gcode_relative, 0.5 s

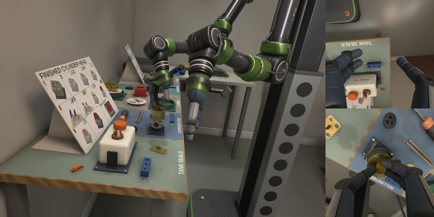R 479 174 120, 5 -6 -100, 67 -74 7, 11, tips 0 -14 144, 12 11 145, -12 16 146. L 371 503 176, 0 0 -100, 17 99 0, 68, tips 0 43 145, 12 -42 147, -12 -42 147. Base. Camera 443 1056 426, 2 -94 -34, -99 -5 9

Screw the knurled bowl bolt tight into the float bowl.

T1 G91 G1 X0.3 Y-0.3 Z0.4 A0.0 B0.1 C-6.3 S0.0
T1 M100 (thumb) 0.0 -1.8 1.9
T1 M100 (index) 0.0 4.6 2.6
T1 M100 (middle) 0.0 -0.4 -0.1
T2 G91 G1 X0.0 Y0.0 Z0.0 A0.0 B0.0 C0.0 S68.8
